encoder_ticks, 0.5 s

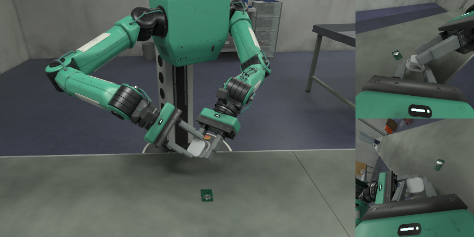R joints 45 65 -47 92 -71 43 0, 687 -371 97, 57 63 -52, 28 -75 -60, 47. L joints 61 -19 -56 48 58 -47 157, 689 -349 68, 28 -77 -58, -94 -34 0, 42. Torso joints 512. Camera 1183 -674 483, -78 41 -47, 48 88 -3
2565,2787,1516,3091,1244,2537,2054,47,2739,1831,1416,2593,2708,1519,3839,42,512

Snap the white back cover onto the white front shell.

2568,2775,1510,3093,1232,2528,2065,37,2739,1830,1416,2593,2708,1519,3839,31,512
